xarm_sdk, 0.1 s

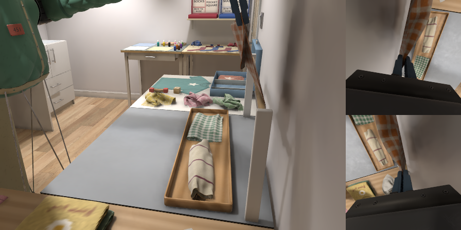R 948 -434 460, 30 7 -95, 95 -10 29, 3. L 970 -234 457, 28 -14 -95, -95 10 -30, 8. Base. Camera 875 -1063 494, -11 92 -38, 99 12 -1
right.set_servo_cartesian([948.5, -433.6, 459.9, 162.9, -5.8, 85.7])
right.set_gripper_position(22)
left.set_servo_cartesian([970.3, -233.8, 456.9, -162.7, -6.1, -97.7])
left.set_gripper_position(60)
base.move(0.0, 0.0, 0.0)

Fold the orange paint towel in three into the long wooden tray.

right.set_servo_cartesian([935.0, -427.6, 485.7, 164.1, -5.6, 85.5])
right.set_gripper_position(37)
left.set_servo_cartesian([957.0, -227.8, 482.9, -164.0, -6.0, -97.6])
left.set_gripper_position(31)
